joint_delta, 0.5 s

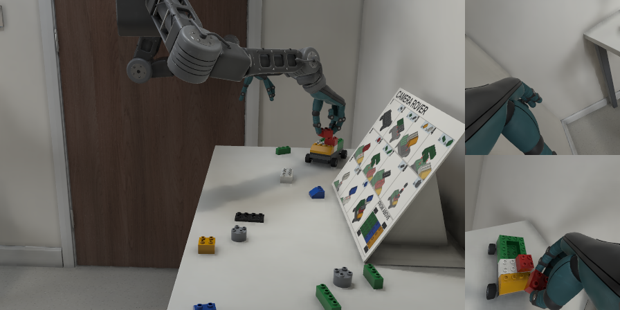R joints 24 57 -44 110 42 -53 25, 513 -254 116, -1 -1 -100, 94 34 -1, 28, tips 15 23 125, 24 66 126, 7 67 126, -10 41 60. L joints -27 11 -4 139 1 -74 11, 361 232 121, 1 0 -100, -100 0 -1, 96, tips 15 12 123, 21 -106 124, 4 -106 125, -13 -107 122. Torso joints 384. Base. Camera 158 -1616 449, 6 96 -29, 100 -6 1

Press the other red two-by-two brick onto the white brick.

R565479452446689533204486t500506499i500498499m500497499r500500500 B500500500
